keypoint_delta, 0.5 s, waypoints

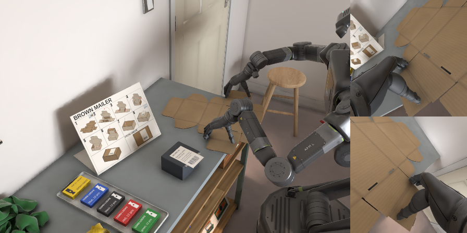R 331 1031 1601, 11 99 -1, -98 11 14, 96, tips 15 -12 123, 21 107 124, 4 105 125, -13 107 122, -28 104 102. L 205 1030 1250, 9 99 -6, 84 -11 -52, 96, tips 15 12 123, 21 -105 124, 3 -109 125, -13 -107 122, -28 -104 102. Base. Camera 1831, 0 59 81, 100 0 0

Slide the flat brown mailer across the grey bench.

R497474495490501505512499495t500511501i500489502m500488500r500489500l500492504 L501474500501499499503502500t500500500i501500500m501505501 B500500500
